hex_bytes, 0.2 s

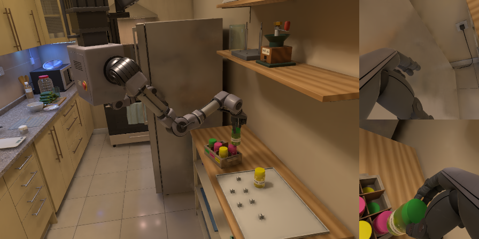R 287 618 1301, 0 100 0, 48 0 88, 41, tips 15 19 124, 23 74 125, 5 74 125, -12 42 57, -28 40 51. L -189 694 1893, 0 100 0, -80 0 -60, 96, tips 15 12 123, 26 -105 124, 5 -106 125, -16 -106 122, -40 -102 103. Base. Camera 1699, -2 38 92, 100 6 0

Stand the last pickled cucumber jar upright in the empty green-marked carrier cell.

9CD91A8168097F9702BAB800800800800800800800800800800800800800800800800800800800800800000800800800800800800800800800800800800800800800800800800
